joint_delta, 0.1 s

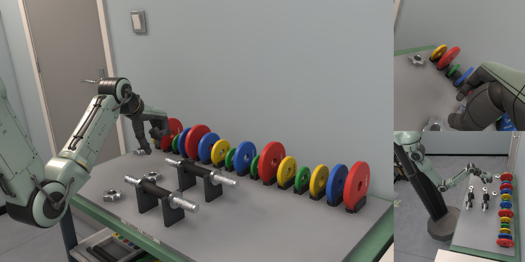R joints -52 9 116 -2 -82 1, 407 446 122, 8 9 -99, 63 77 12, 16, tips 20 31 148, 20 80 150, 8 52 89, -13 49 80. Torso joints 668. Base. Camera 387 -696 554, 13 93 -33, 98 -17 -8

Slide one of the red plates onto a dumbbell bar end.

R504501497508500499501t500500500i500501500m500500500r500500500 B500500500
